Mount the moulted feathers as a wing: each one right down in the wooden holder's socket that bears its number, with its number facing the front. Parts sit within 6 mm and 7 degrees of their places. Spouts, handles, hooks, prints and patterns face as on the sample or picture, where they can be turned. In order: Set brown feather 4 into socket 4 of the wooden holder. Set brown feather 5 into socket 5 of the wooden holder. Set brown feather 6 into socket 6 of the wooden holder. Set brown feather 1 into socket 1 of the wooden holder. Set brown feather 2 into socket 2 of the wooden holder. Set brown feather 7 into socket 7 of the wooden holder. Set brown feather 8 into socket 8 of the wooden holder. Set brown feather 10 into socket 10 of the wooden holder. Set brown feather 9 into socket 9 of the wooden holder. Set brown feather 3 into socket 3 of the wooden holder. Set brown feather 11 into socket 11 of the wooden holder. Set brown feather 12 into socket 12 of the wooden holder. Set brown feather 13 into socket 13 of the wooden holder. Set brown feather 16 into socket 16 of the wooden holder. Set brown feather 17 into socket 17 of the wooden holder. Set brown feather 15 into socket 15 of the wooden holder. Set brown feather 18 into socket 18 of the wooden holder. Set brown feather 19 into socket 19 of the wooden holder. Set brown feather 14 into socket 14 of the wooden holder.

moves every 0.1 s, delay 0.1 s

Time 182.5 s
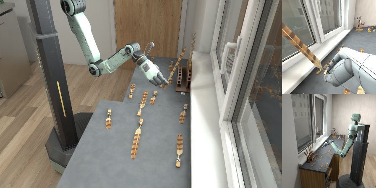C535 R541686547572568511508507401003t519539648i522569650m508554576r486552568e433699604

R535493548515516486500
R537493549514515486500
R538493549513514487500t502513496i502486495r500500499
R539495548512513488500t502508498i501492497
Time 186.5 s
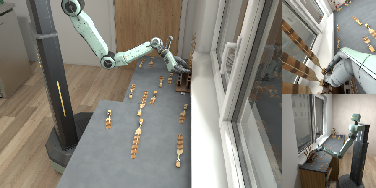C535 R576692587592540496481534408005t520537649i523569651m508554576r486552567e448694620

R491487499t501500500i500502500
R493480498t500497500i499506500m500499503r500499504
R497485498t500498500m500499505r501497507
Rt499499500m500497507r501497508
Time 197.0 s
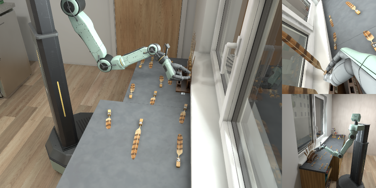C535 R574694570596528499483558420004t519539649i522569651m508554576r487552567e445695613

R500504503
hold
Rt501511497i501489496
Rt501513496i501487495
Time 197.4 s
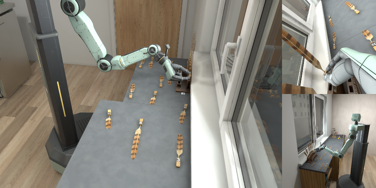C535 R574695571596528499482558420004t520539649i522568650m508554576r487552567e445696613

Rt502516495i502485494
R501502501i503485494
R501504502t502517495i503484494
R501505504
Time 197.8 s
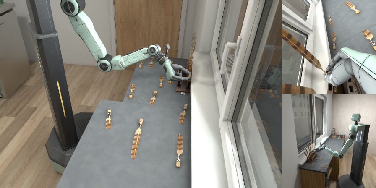C535 R574695571596527499482558420003t520539649i522568650m508554576r487552567e445696613

R501507505t501517495
R502509506i502485495
R502509506
R501507504
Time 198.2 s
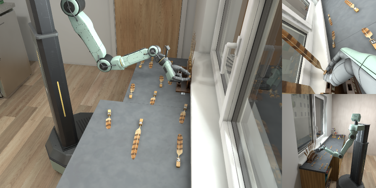C535 R574698573596527499482558420003t520539649i522568650m508554576r487552567e444696614

Rt500515495
R500503502
hold
R501503502
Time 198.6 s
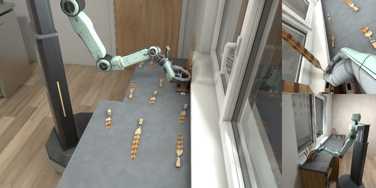C535 R574698573596527499482558420003t521539649i522568650m508554576r487552567e444696614

hold
Rt500511497i501489496
R500503502t500504499i500496499
R499503502t500499500i500501500
R498502502
R495499501i500501500
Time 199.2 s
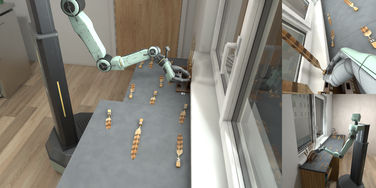C535 R574699574596528499482558420006t521537649i522570651m508554576r487552567e443696614

R491497499t500499500
R486496496499500500500t500497500i500503500
R477497488498498500500t499494500i499508500m500501504r500498505
R470498479497495501500t499493500i498510500m500498508r500498506
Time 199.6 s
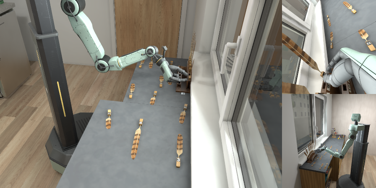C535 R567698572596528500483557419010t520534649i522573651m508554577r487551568e438699614

R468500471493490504500t499496500m500496507r500499506
R470501467490485506500t499500500m499499507r500499506
R473502467489483506500m499502504r500499506
R476502469489483506500m500501504r500499505
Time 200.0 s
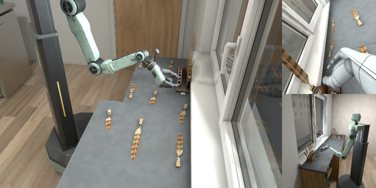C535 R554699559592536515497545411016t519531649i520581651m508553586r487549577e427701610

R478501470488483506500m500500503
R479501470488483506500
R480501471488482507500
R481501471487482507500m500500501
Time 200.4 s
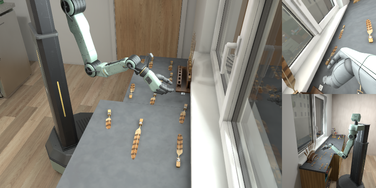C535 R544700546582549531518529406016t519532649i520581651m508552589r487549580e425701604

R481502471487481507500
R480503471486480508500
R480502470485479508500
R479501468485478509500
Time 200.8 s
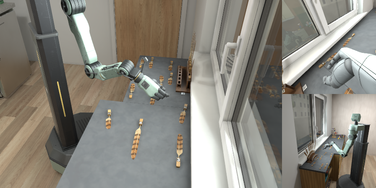C535 R535702534565564541544513411016t519532649i520581651m508552589r487549580e427698594

R478502467485477509500
R477502465484476509500
R476503464482475510500
R475504463482474510500
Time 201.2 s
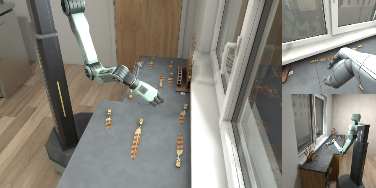C535 R524703518539582542572501431016t519532649i520581651m508552589r487549580e431691578

R474505461483474510500
R472506460483475510500
R471507460483477510500
R473510463486481508500
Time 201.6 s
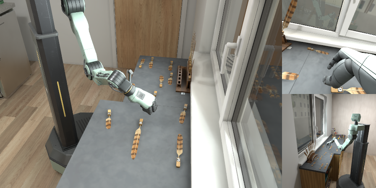C535 R509707498509596527594500466016t519532649i520581651m508552589r487549580e434681562

R476513468490486505500
R483515478494492503500
R491515489497497502500
R497510496
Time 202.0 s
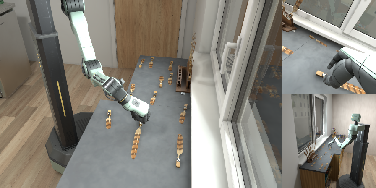C535 R502713490503598521597502476016t519532649i520581651m508552589r487549580e433676556

R500504499
hold
hold
hold
R500507502t500505500i500494500
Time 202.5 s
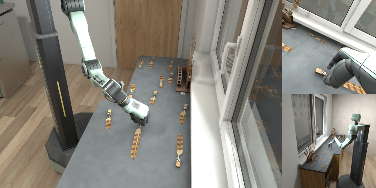C535 R502715489503598520597502476015t519532649i520581651m508552589r487549580e433676556

R501513502t500506500i501493500
R501512502t500506500i501492500
R500505500t500505500i501492500
R500502500t500505500i501493500
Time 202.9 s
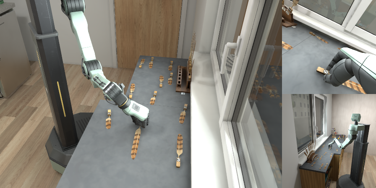C535 R503718490503598520597502476004t519539649i521572651m508552590r487549580e433677557

Rt500505499i501491499
R499503501i501492497
Rt501511496i502486495m500500497r500500497
Rt502518494i503481493m500499496
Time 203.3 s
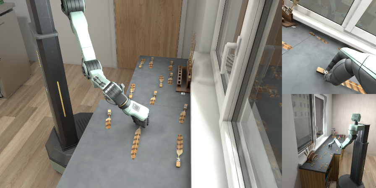C535 R503718490503598520597502476003t519540649i521570651m508552589r487549579e433677557

Rt502519494i503481493r500500496
R499500501i504480493m500500496r500500497
R499497501500500500500m500500496r500500497
R500492500498499499500t502516495i503483494m500500496r500500497
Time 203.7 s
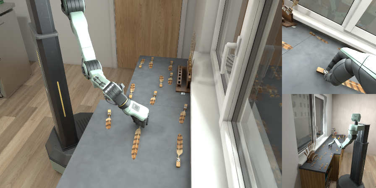C535 R502718490503598520597502476001t519541649i523570651m508552583r487549574e433677557

R502488500496499498500t501510497i500489496m500500496r500501497
R506483506493498496500t502509498i500490497m500500496r500501497
R511477513489495494500m500500496r500501497
R518474522485490490500t502510497m500501497r500501497
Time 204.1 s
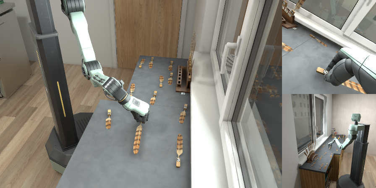C535 R505711492508599509598493480002t520540649i522570651m508552578r487550570e432681561

R522475530483486487500t501512496i502488496
R526477537481482485500t501514496i502486495m500502498r500501498
R528478542479478483500t502516495i503484494
R529480545479477481500t502518495i503483494
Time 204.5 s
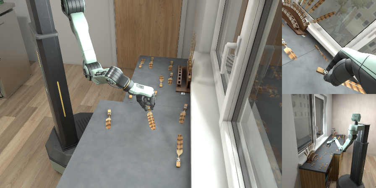C535 R517700507531594486595471512003t519540649i522569651m508554576r487551568e431689573

R529482546480477480500t503519494i503481493
R530485548480478479500
R531486548480479478500
R532488548482480478500
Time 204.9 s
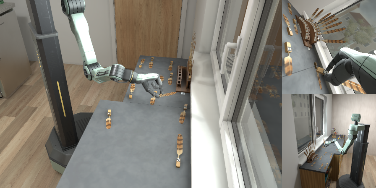C535 R532691527564573474572455552002t520540649i522569651m508554575r487551567e428695585

R534489549484482477500
R535491548486485477500
R535493548487487478500
R536494548490489480500
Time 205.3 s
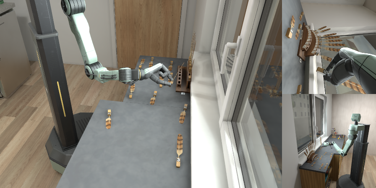C535 R548686549588542479541451577002t520540649i522569651m508554575r487551567e429698593

R538496548492491482500
R539498546494492484500
R539501543497493488500
R535506535499494494500
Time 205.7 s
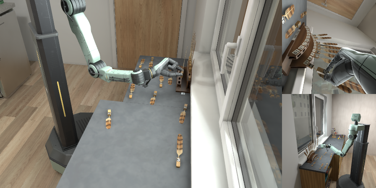C535 R565684569597519487520451585002t520540649i522569651m508554575r487551567e435697597

R530509525501495498500
R521509514502497501500
R513507506502498502500
R506504502t502516495i502484494
